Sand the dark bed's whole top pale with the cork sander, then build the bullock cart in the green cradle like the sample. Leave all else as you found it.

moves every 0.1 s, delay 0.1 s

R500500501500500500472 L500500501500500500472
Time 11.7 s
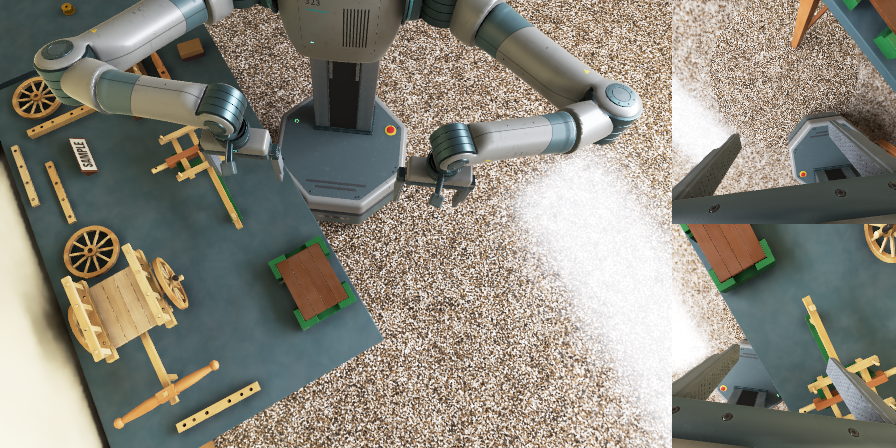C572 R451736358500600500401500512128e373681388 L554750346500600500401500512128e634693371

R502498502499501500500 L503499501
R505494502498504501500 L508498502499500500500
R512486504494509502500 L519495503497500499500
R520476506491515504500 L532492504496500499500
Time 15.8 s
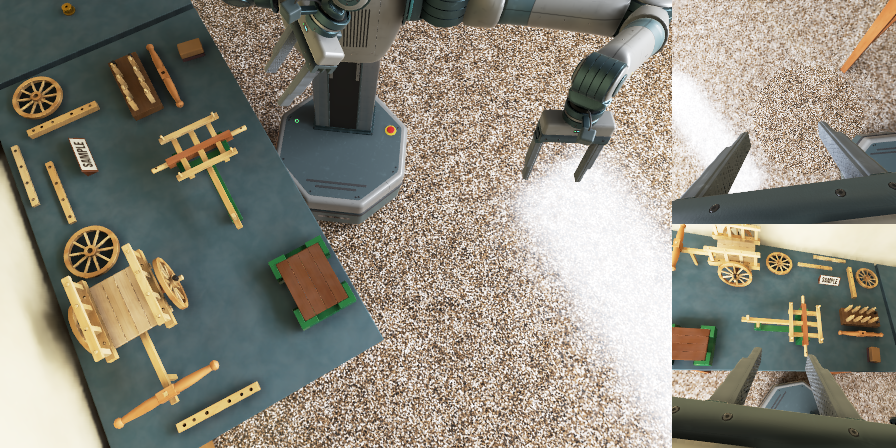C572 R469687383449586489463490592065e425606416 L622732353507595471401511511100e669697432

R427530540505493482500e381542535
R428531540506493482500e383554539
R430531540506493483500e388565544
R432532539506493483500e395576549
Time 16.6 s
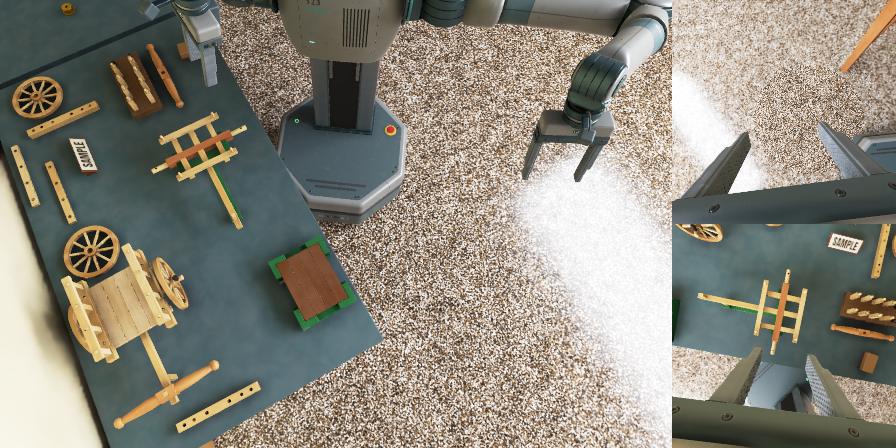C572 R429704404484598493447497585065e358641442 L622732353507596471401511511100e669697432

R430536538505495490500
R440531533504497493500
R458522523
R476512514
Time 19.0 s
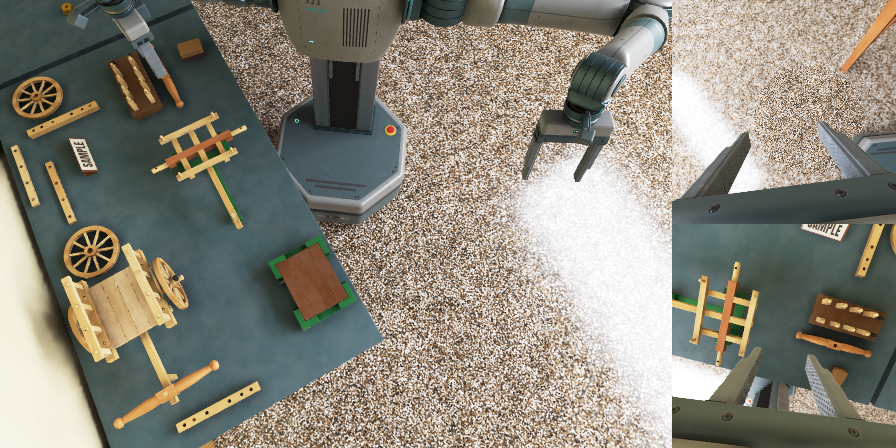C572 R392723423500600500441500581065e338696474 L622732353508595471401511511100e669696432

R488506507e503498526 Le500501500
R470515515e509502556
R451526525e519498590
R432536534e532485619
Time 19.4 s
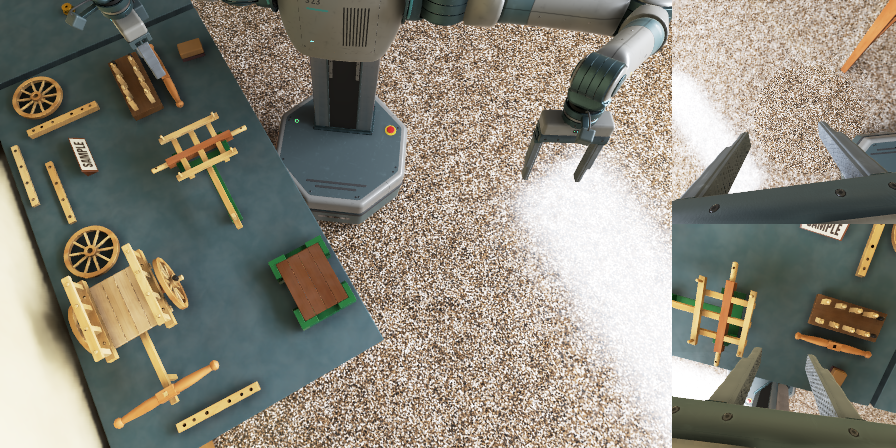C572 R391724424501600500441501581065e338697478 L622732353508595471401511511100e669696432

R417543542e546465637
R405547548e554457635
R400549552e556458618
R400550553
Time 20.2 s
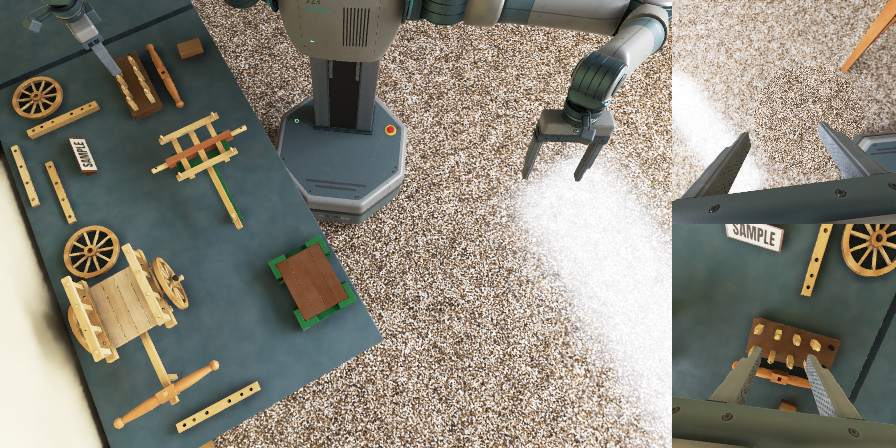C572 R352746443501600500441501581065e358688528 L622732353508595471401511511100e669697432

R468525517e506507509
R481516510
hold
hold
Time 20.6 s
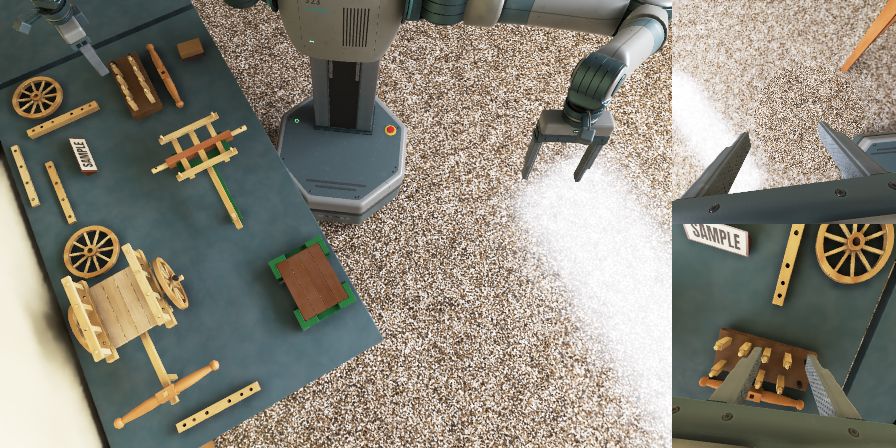C572 R337757451500600500441501581065e361689532 L622732353508595471401511511100e669697432

hold
hold
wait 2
R501500499
R502501499
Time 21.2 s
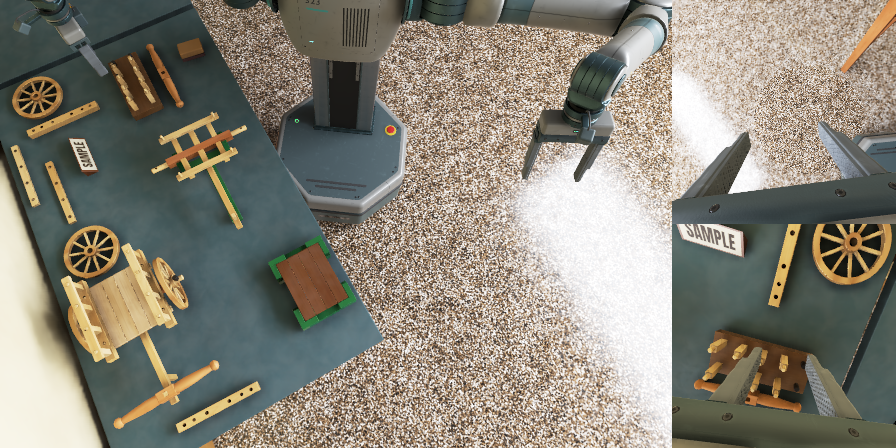C572 R336758451500600500441500581065e361690532 L622732353508595471401511511100e669697432

hold
hold
hold
hold
B501506495
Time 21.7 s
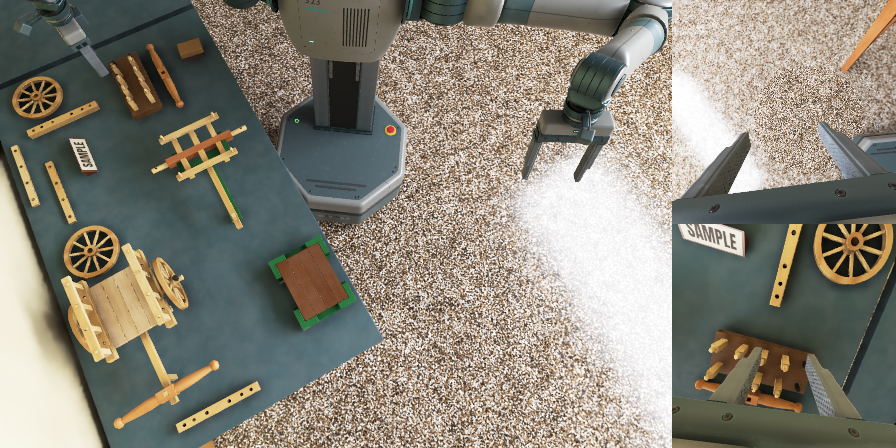C572 R336758451500600500441500581065e361690532 L622732353508595471401511511100e669697432

B504517485
B507531473
B510543464
R503498499 B512553456
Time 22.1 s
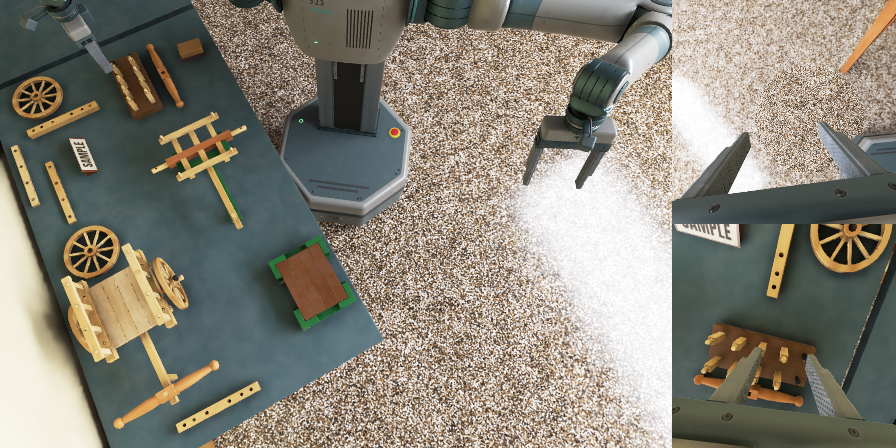C572 R341758456500600500444500583065e369690536 L622731347507595471402512515100e673697424

B514560450
B515563446
B516563445
B515561447
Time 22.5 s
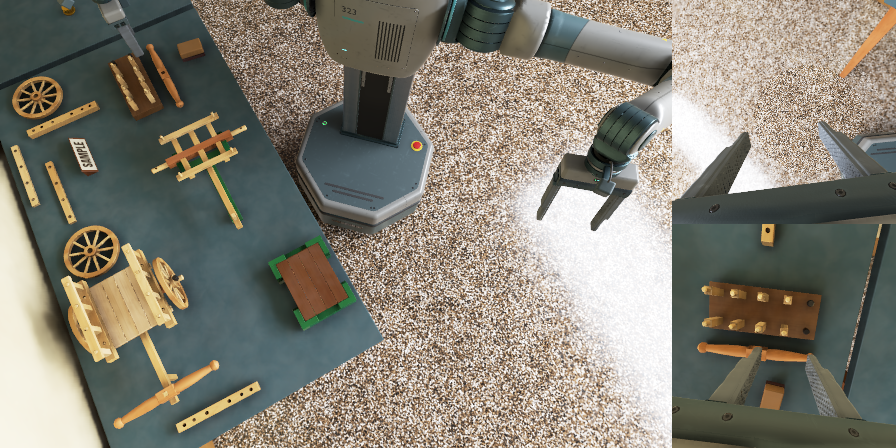C572 R363758469500600500456500590065e401690545 L627732323503595470405511528100e687697393

B513555453
B511546461
B508535470
B505522480
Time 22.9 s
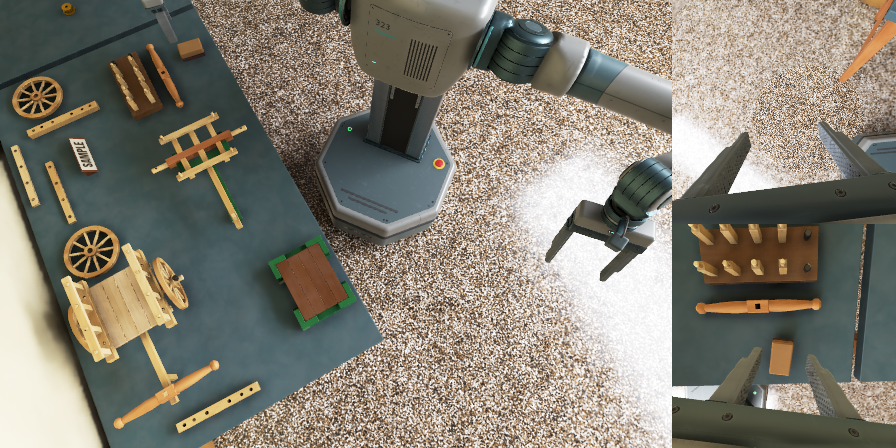C572 R386757480500600500469500595065e433690550 L627732299498596470409511541100e696697360

hold
hold
hold
hold
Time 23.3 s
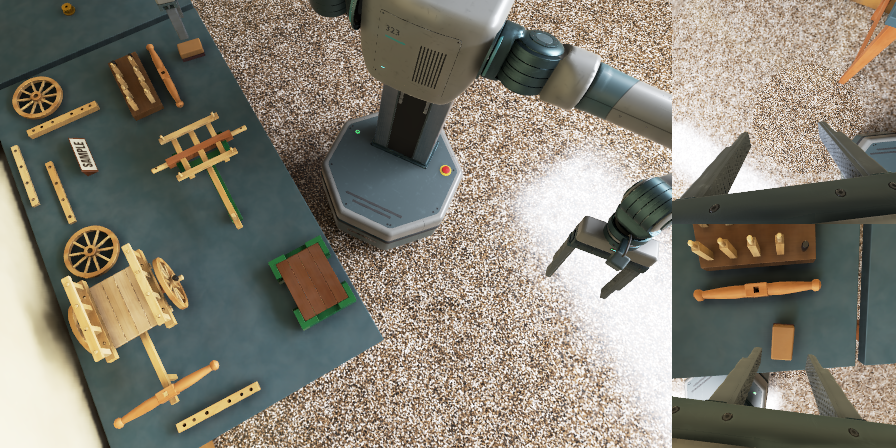C572 R391758482500600500472500596065e441690551 L626732293497596471411511544100e697697351

hold
hold
hold
R500502500
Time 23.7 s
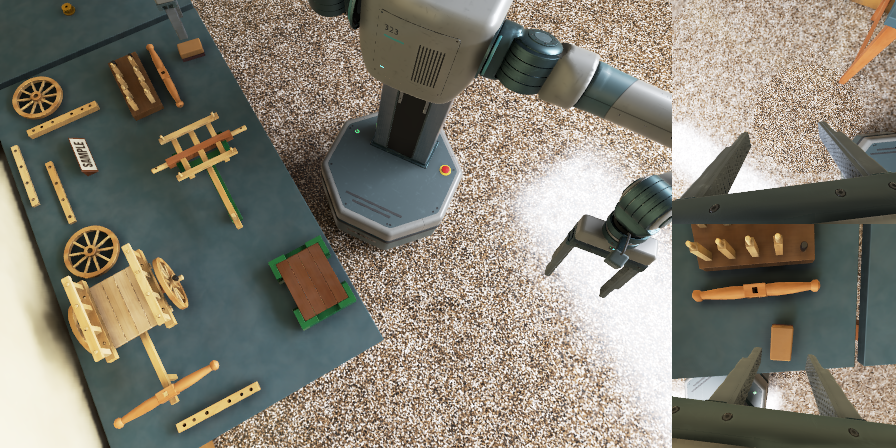C572 R391758482500600500472500596065e441690551 L626732293497595470411511544100e697697351

R500506500500499500500
R501513499500497500500
R501527497500495500500
R501539496500493500500
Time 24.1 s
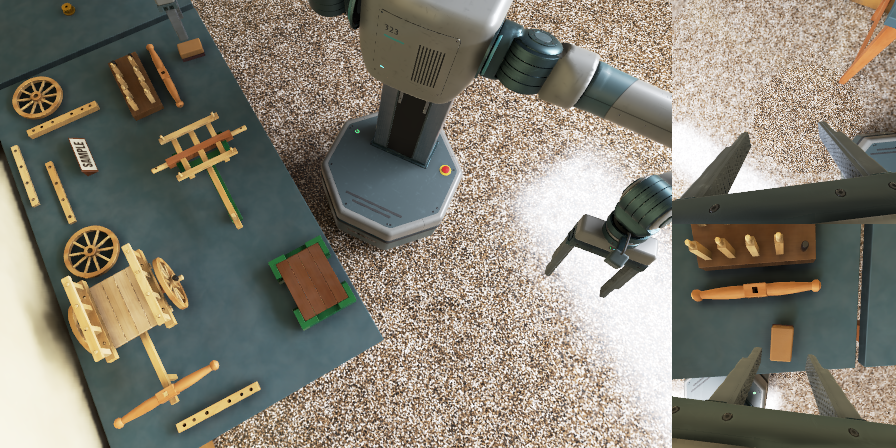C572 R391759482500600500471500596065e441690551 L626732293497595470411511544100e697697351

R501548496500494500500e492509495
R501550498e493510496
R501543499e495510498
R500532500
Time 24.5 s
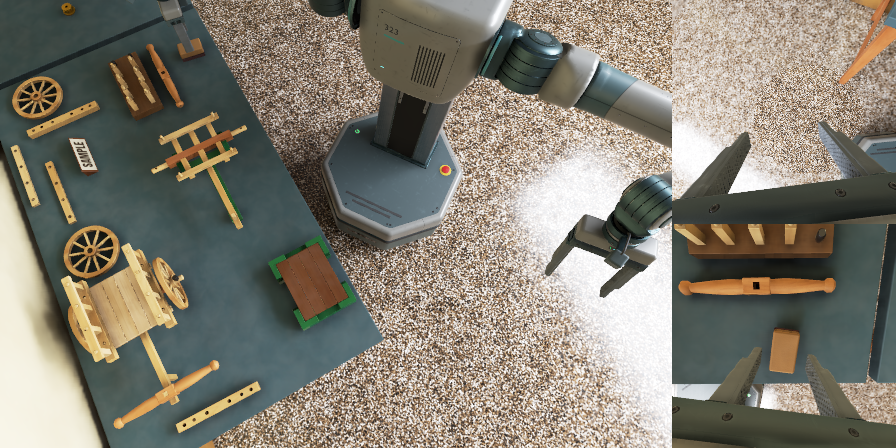C572 R391772481500600500466500594065e439692549 L626732293497595470411511544100e697697351

R500519500
hold
hold
hold
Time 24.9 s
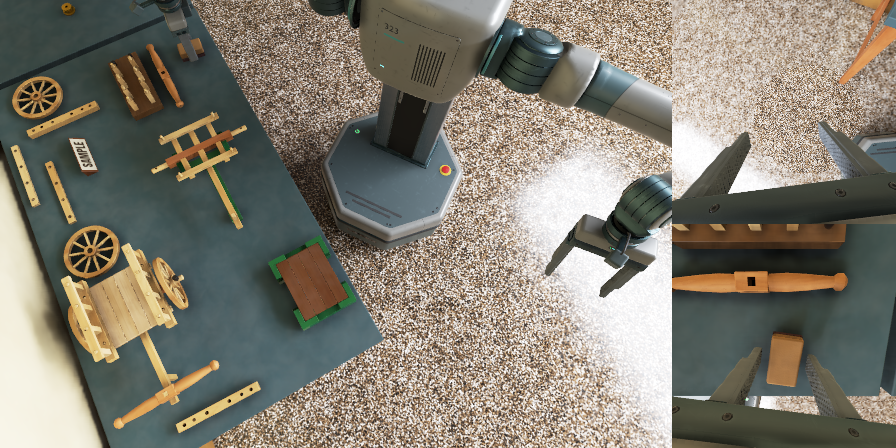C572 R391780481500600500465500594065e438694549 L626732293497595470411511544100e697696352

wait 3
R500500501
hold
hold
R500501501500500500460
R500501501500500500460
R500501501500500500460
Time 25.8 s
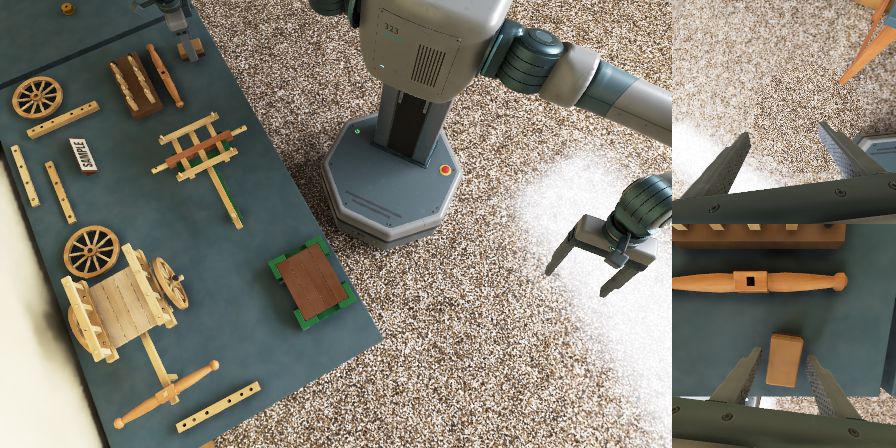C572 R391780481500600500465500594054e438694549 L626732293497595470411511544100e697696352

R500500501500500500490
R500497500500500500490
R500491500500500500490
R503479496
R506466490
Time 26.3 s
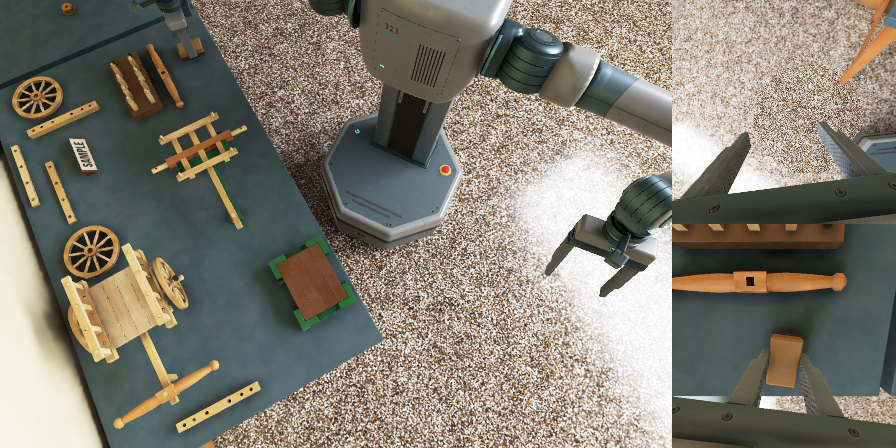C572 R391779481500600500465500594042e438693549 L626732293497595470411511544100e697696352

R513454478500499500500e495495496
R520445465e487497491
R527442453
R533445443500498500500
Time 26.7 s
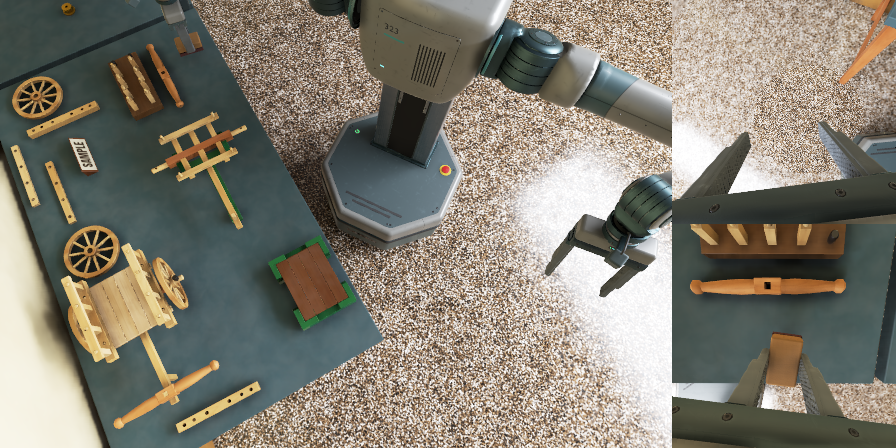C572 R394767476500600500465500594042e437692548 L626732293497595470411511544100e697696352

R538451436
R541459431500498499500e448504454
R543467427500498499500
R544473425500498499500
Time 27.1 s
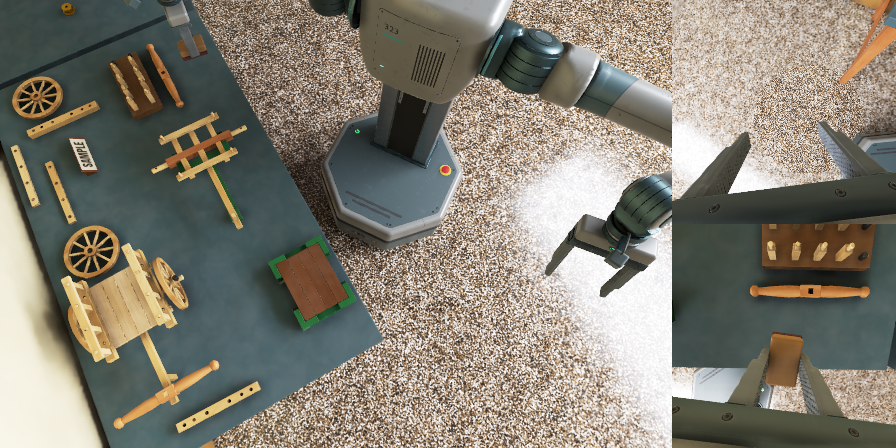C572 R404751458499600500463500593042e426691539 L626732293498595470411511544100e697696352

R545479423500497499500
R545484422
R546489422499498499500
R546492422499498499500
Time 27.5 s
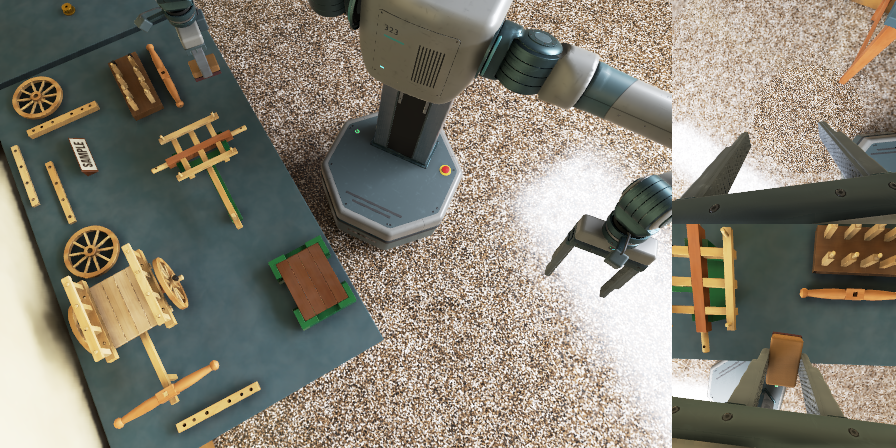C572 R417744435499600501461499592042e406694516 L626732293498595470411511544100e697697351

R547496422499498500500e460514383
R547498421499498500500e470511380
R547501421499498500500e482507381
R547504421500498500500e491503385
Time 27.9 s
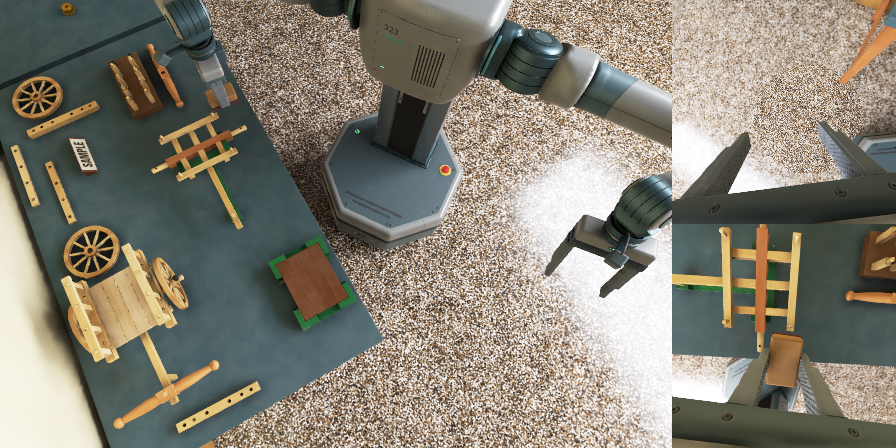C572 R430742411500600500459500591042e392699482 L625732293498595470411511544100e697696351

R546507421499498500500e501498391
R547509422499497500500e509488399 Le500500501
R546512422e516488404
R546514423499497500500e521492409
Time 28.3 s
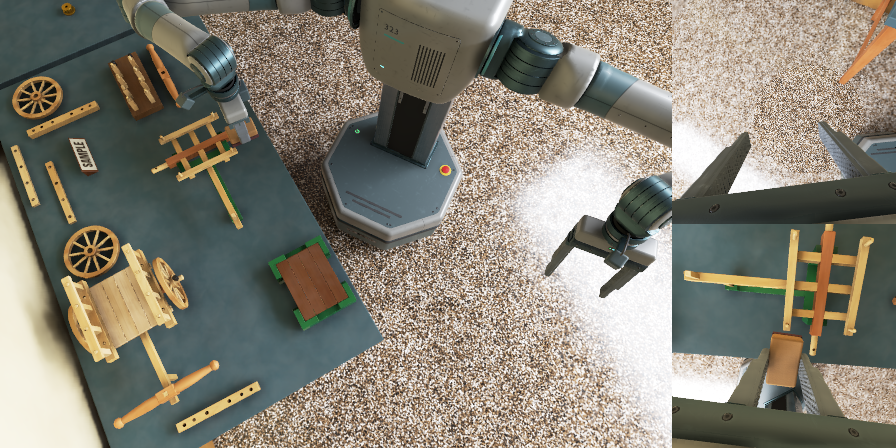C572 R444744386500600501457499590042e391699447 L625732293498595470411511544100e697696352

R545516423
R545519423499498499500
R544522423499498499500
R544524424
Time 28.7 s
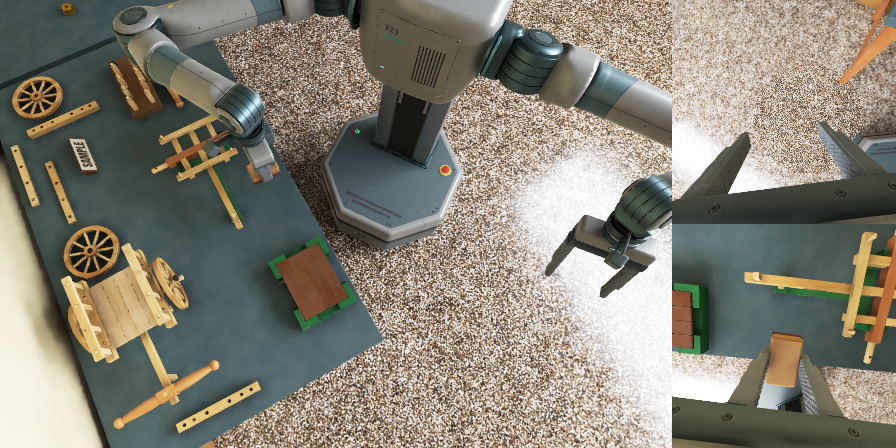C572 R458748363500600501455499589042e398698419 L626732293498595470411511544100e697696352

R543526424498498500500
R543529425498498500500
R541530429498497500500
R537529434
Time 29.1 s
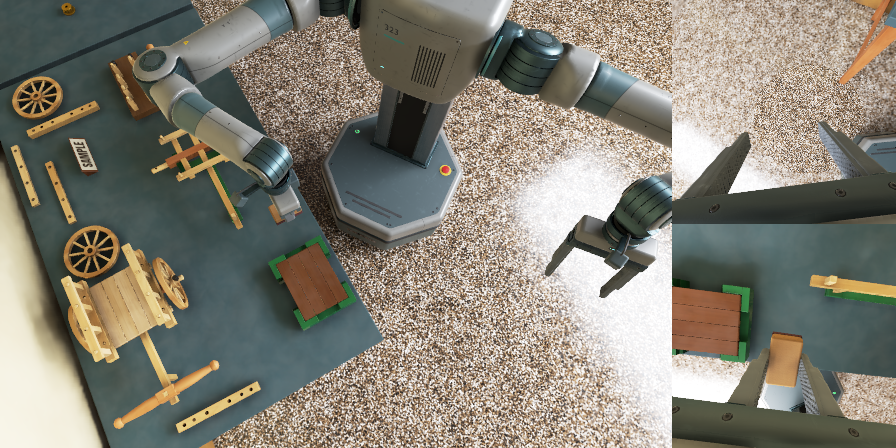C572 R471755339500600501453499588042e411702396 L626732293498595470411511544100e697696352

R530526446
R522520460
R513514475
R506508487
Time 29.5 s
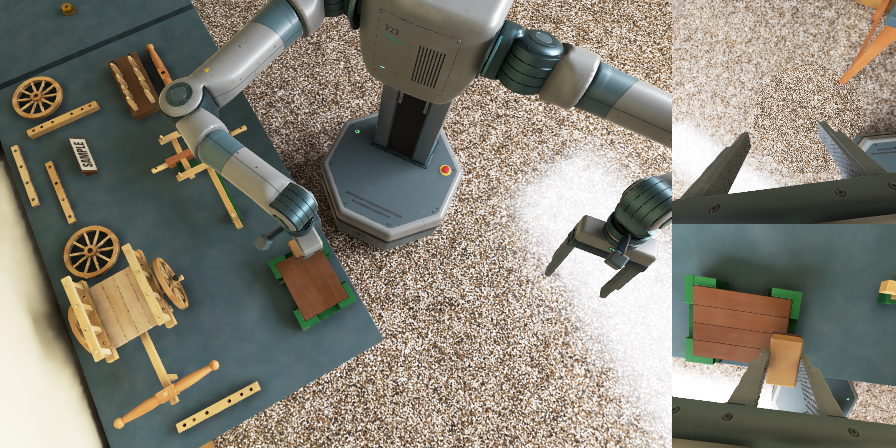C572 R482763321500600501452499588042e424706382 L626732293497595470411511544100e697696352

hold
R500501499
hold
hold
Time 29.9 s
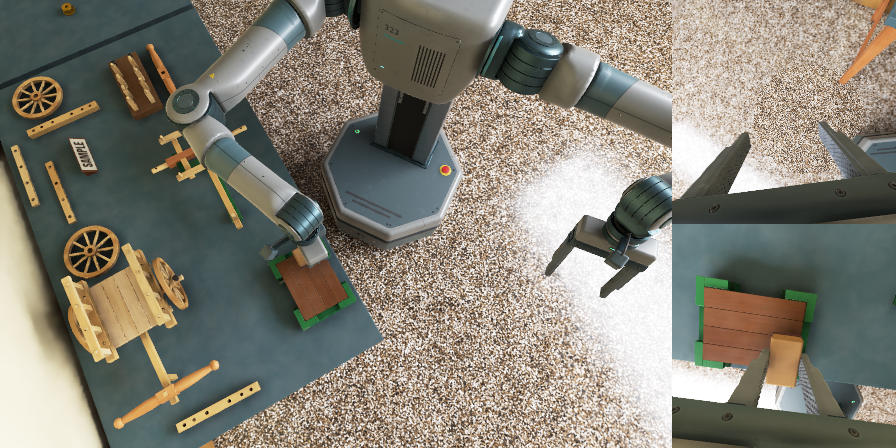C572 R484765318500600500452500588042e426707380 L626732293497595470411511544100e697696352

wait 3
R499499502
hold
hold
R499500501
hold
hold
R497504503
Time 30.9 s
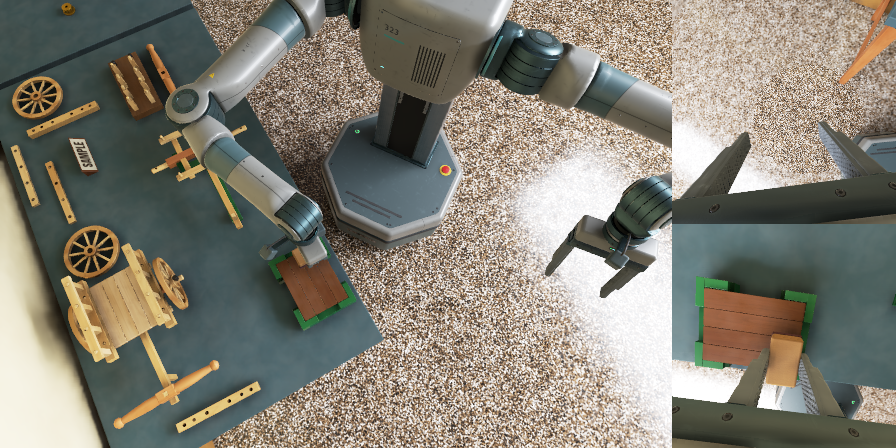C572 R483765318500600500452500588042e426707380 L626732293497595470411511544100e697696352

R495508504
R495513504
R496515504
R498514502
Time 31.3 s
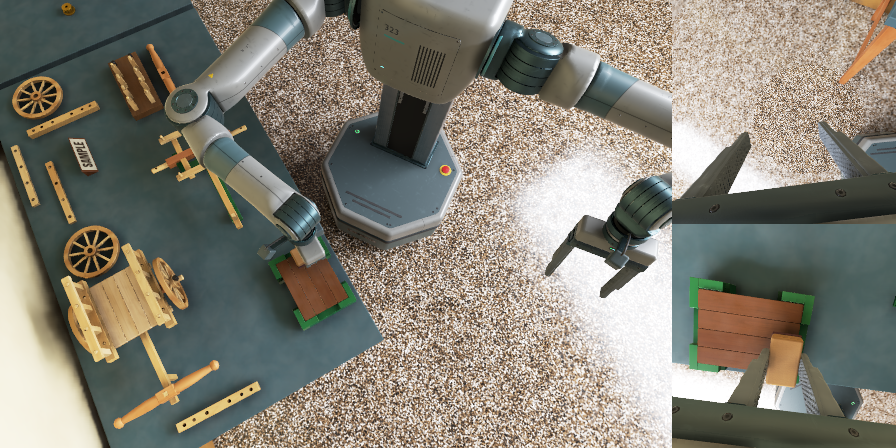C572 R482768318500600500452500588042e425708381 L626732293497595470411511544100e697696352

R499512502
hold
hold
hold
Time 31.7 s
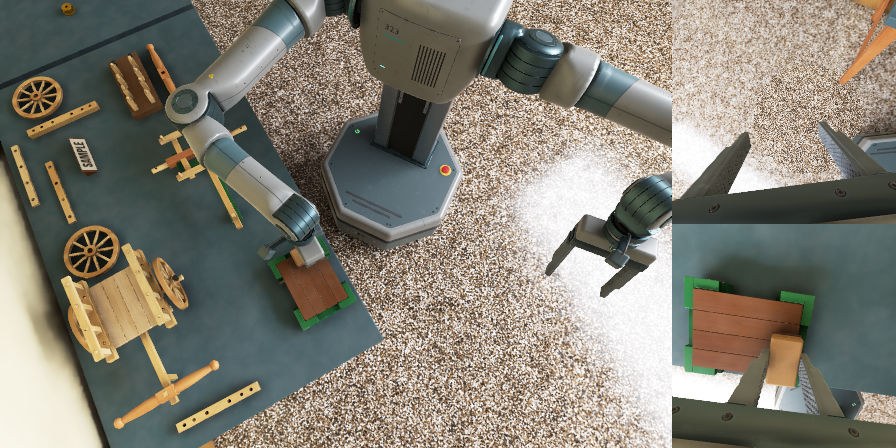C572 R482770319500600499452501588042e425710381 L626732293497595470411511544100e697696352

R501507499
R506504490
R512503478
R522504461500500500500
R528505450
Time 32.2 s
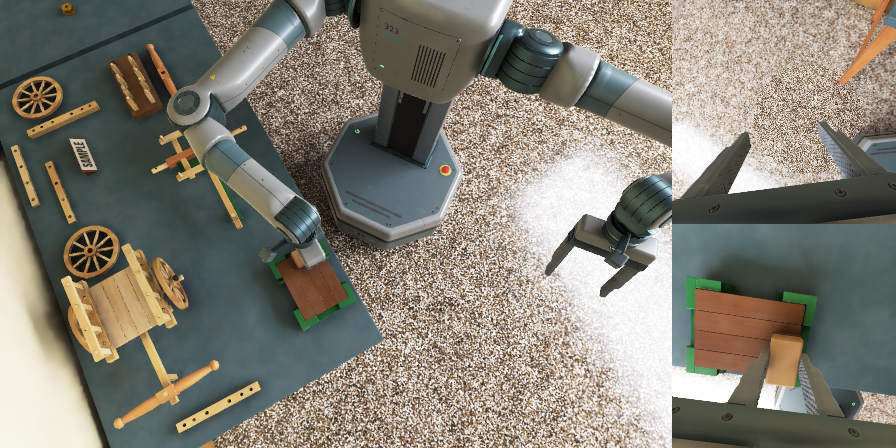C572 R483770317500600500452500588042e427710380 L626732293497595470411511544100e697696352

R533506443
R535507440
R532507445
R526507455
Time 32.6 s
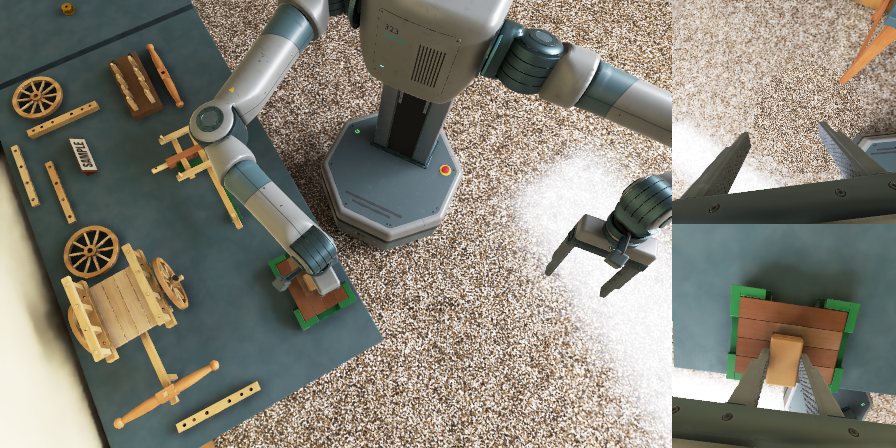C572 R491770301500600501452499588042e441708369 L626732293497595470411511544100e697696352

R512508480
R497507507
R482507534
R471507554
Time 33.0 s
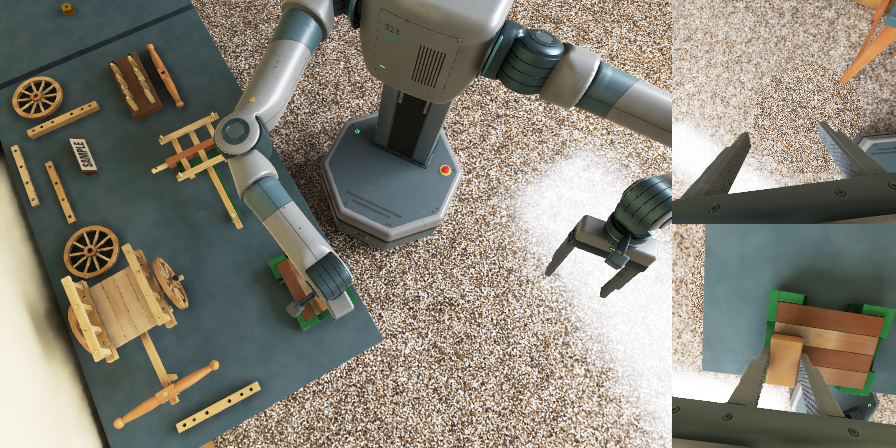C572 R497770291500600501452499588042e452707363 L626732293497595470411511544100e697696352

R463507567
R460507571
R464507565
R470508554
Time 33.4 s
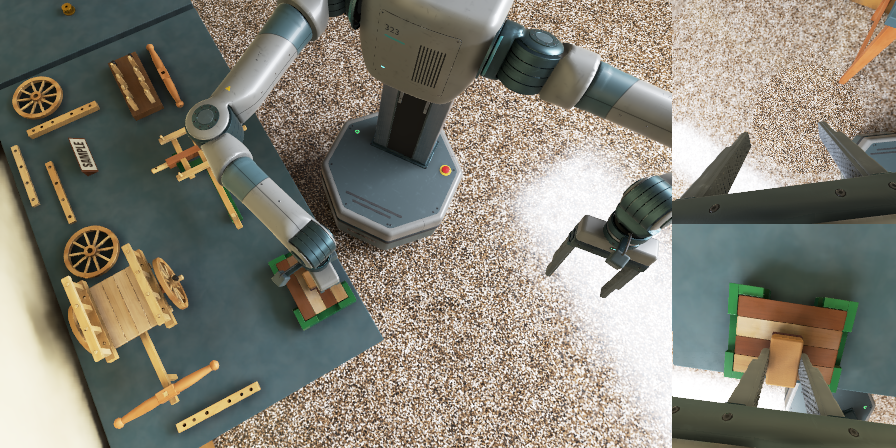C572 R488770307500600498452502588042e434709373 L626732293497595470411511544100e697696352

R485508527
R501508499
R517508471
R528508451
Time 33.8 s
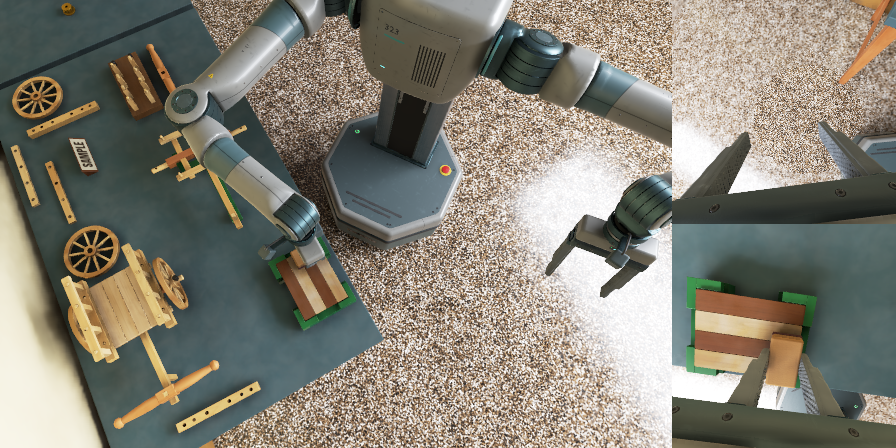C572 R482770318500600499452501587042e425710381 L626732293497595470411511544100e697696352

R535508438
R538507434
R535507438
R529506451
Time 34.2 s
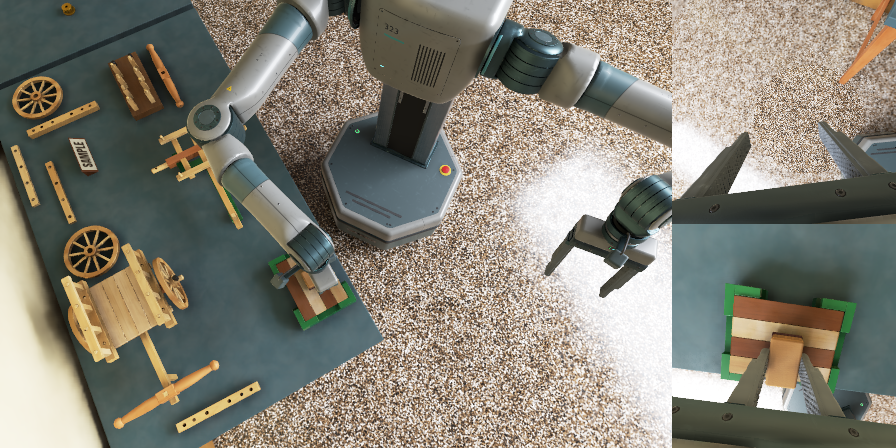C572 R490770302500600501452499588043e440709370 L625732293497595470411511544100e697696351

R514507477
R498507505
R482507533
R470507553
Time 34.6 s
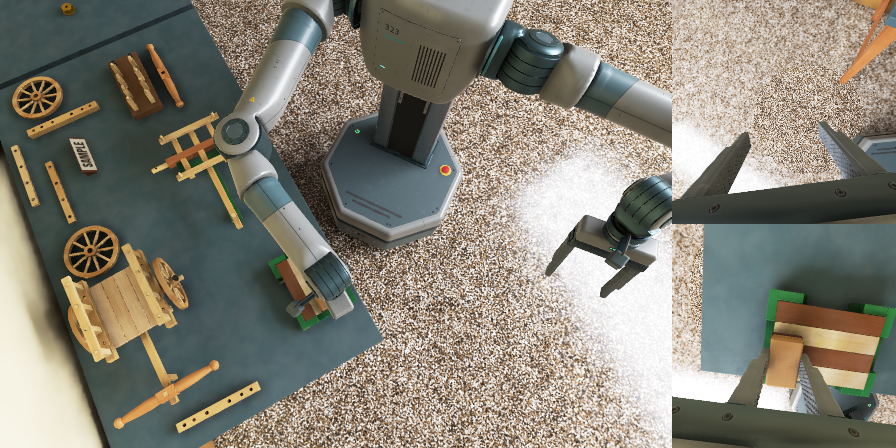C572 R497771292500600501452499587042e451707363 L626732293497595470411511544100e697696352

R463508566
R460508570
R463508566
R469508554
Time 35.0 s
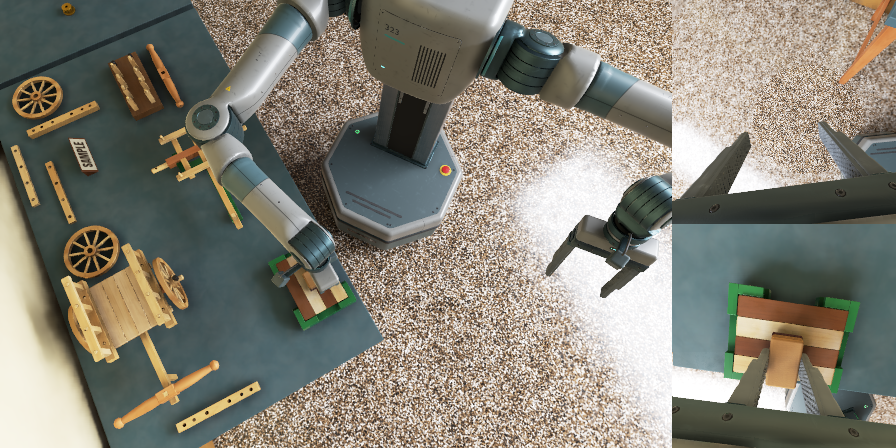C572 R488770307501600499452502588042e434709373 L626732293497595470411511544100e697696352

R481508526
R494508495
R505508465
R512508442
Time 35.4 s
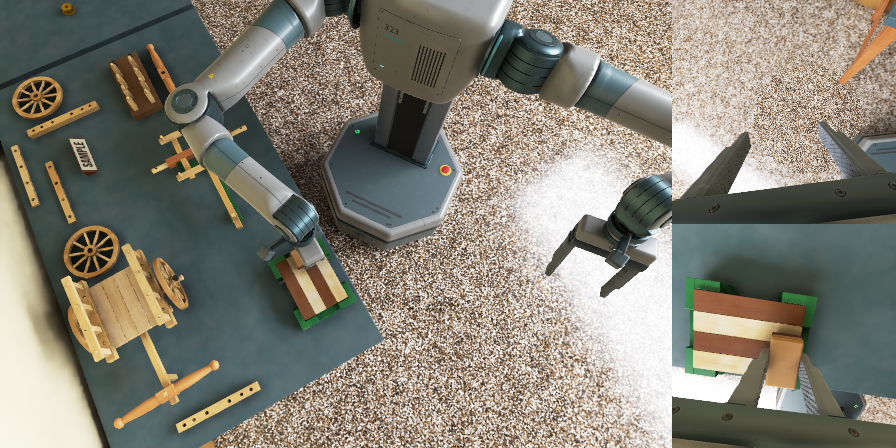C572 R482771318501600499452501587042e425710381 L626732293497595470411511544100e697696352

R517508428
R519509424
R518509429
R515509443
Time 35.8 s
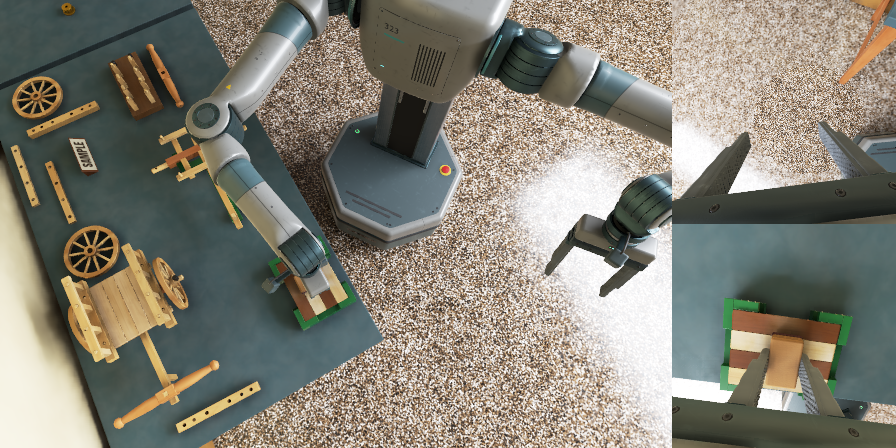C572 R485771300500600501452499588042e439708370 L626732293497595470411511544100e697696351

R504509472
R493508502
R479508531
R468508551
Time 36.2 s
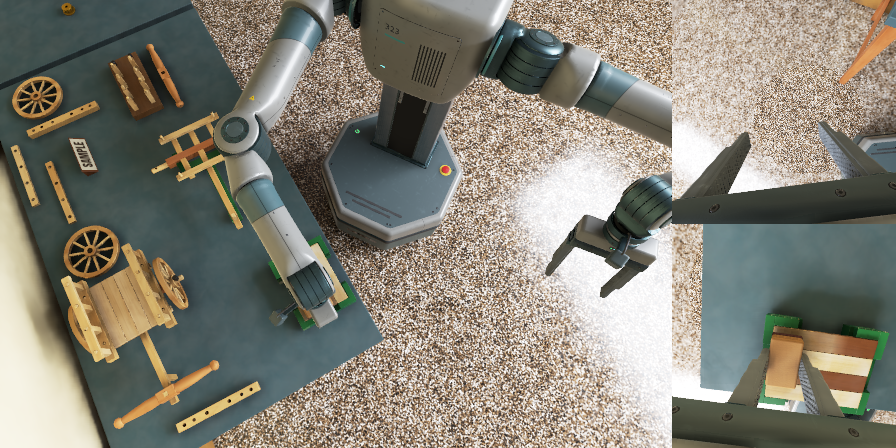C572 R489771287500600501452499588042e451706363 L626732293497595470411511544100e697696352

R461508566
R459509571
R463509566
R470509555
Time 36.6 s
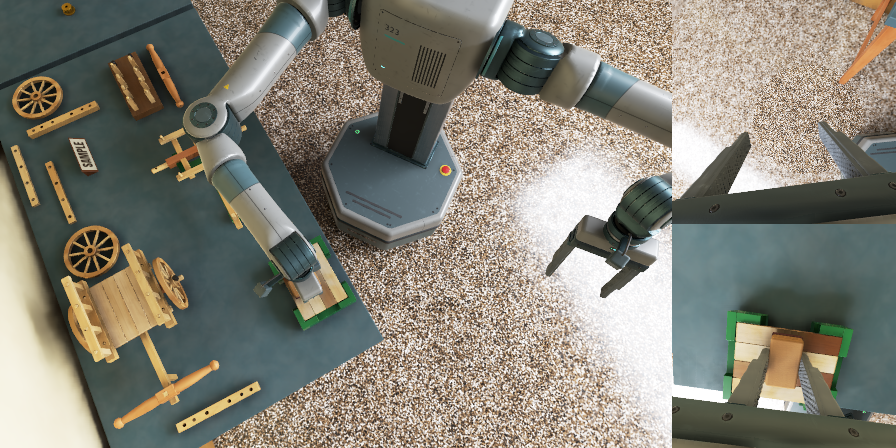C572 R480770302501600499452502588042e433708374 L626732293497595470411511544100e697696352

R485509528
R500508499
R516508471
R527509451
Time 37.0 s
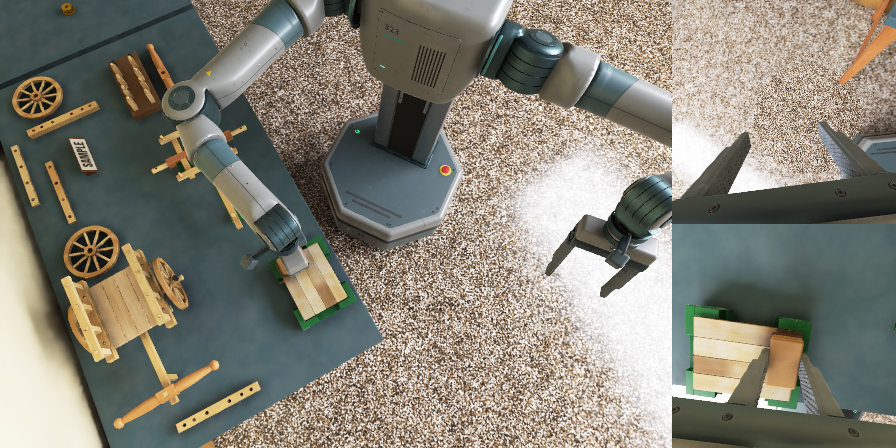C572 R473771313501600499452501588042e423709382 L626732293497595470411511544100e697696352

R535509437
R539508434
R537508439
R530508450
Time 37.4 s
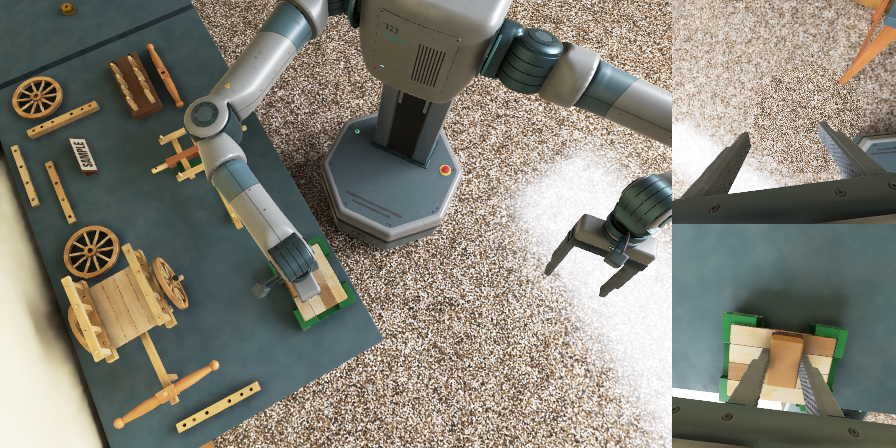C572 R481771298500600501452499588042e439707370 L625732293497595470411511544100e697696351

R515508477
R499508505
R483508533
R471508554
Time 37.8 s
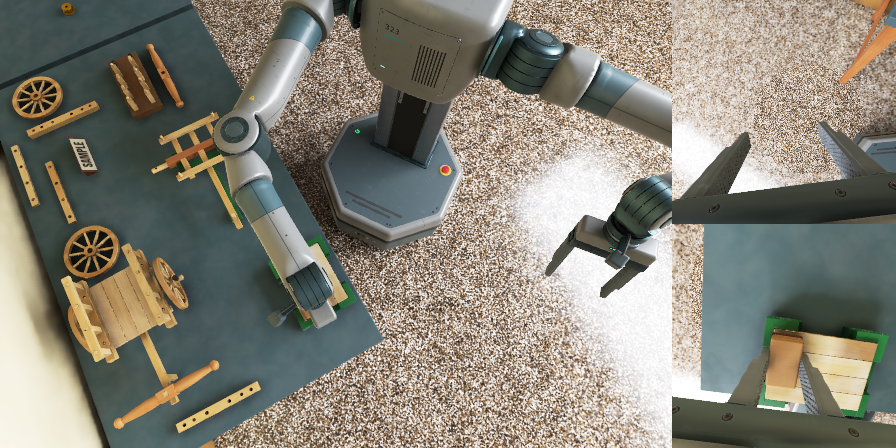C572 R488771287500600500452499588042e451706363 L626732293497595470411511544100e697696351

R463508567
R460508571
R463508566
R470509555
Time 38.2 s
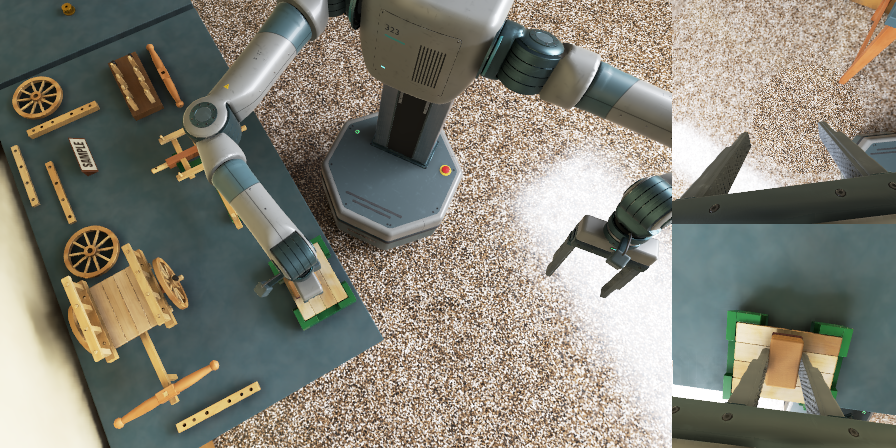C572 R480770302501600498452502588042e433708374 L626732293497595470411511544100e697696352

R484508529
R499508502
R514508475
R525509456
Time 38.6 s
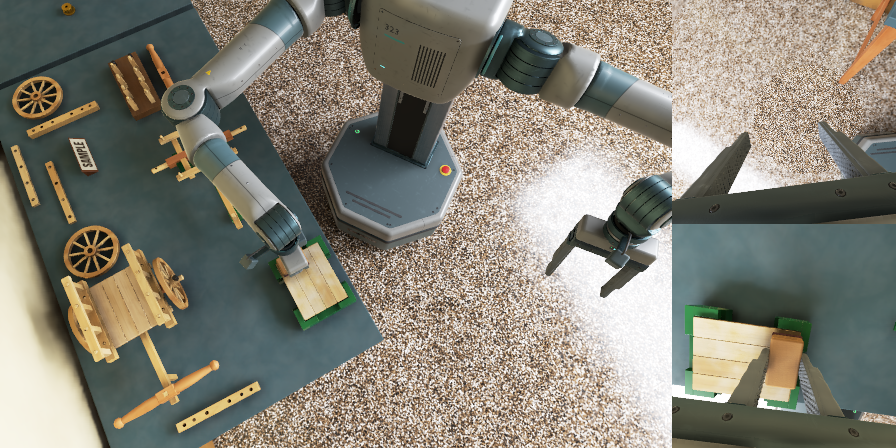C572 R473771313501600498452502588042e423708383 L626732293497595470411511544100e697696352

R532509443
R535508440
R533508444
R528508453
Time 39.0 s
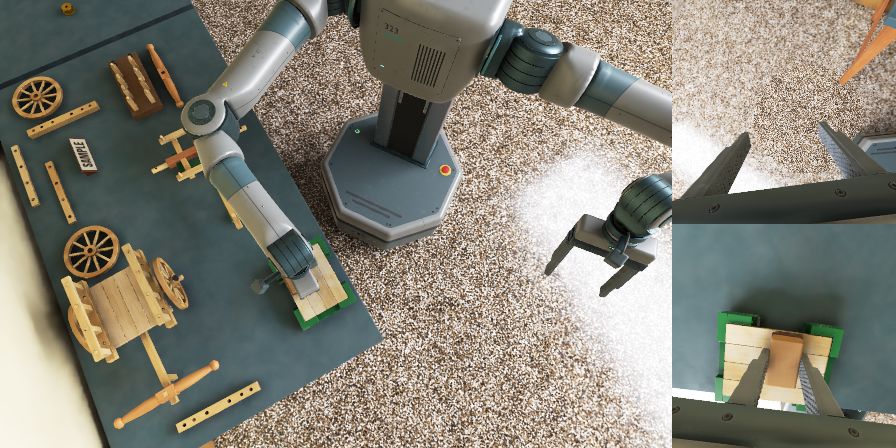C572 R480771299500600500452499588042e437707372 L625732293497595470411511544100e697696351

R520508468
hold
hold
hold
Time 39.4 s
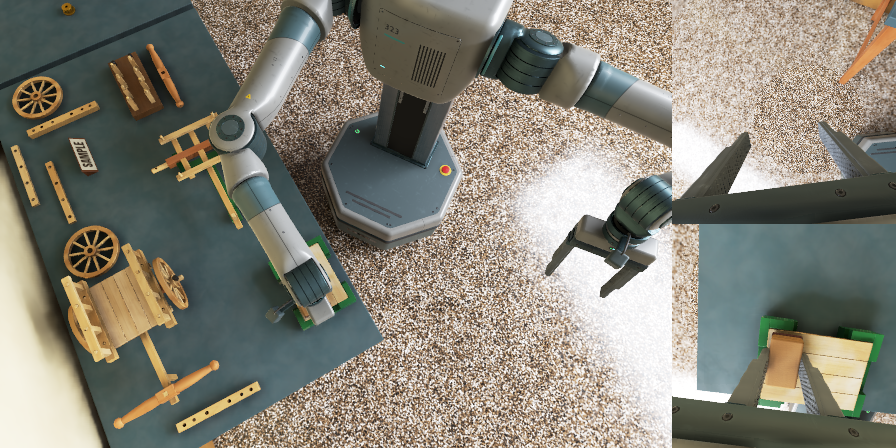C572 R487771288499600501452499588042e450706363 L626732293497595470411511544100e697696351

hold
hold
R501499500
R502496498
R506489492
